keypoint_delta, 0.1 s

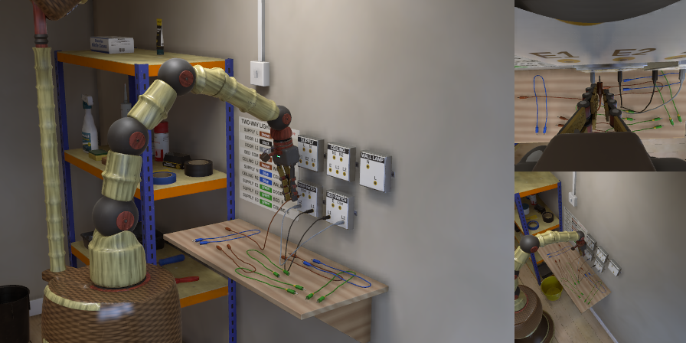R 116 639 2256, 17 98 11, 58 -1 -82, 10. Base. Camera 854, 0 24 97, 100 0 0

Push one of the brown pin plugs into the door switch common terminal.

R502501502506500492495500508 B500500500
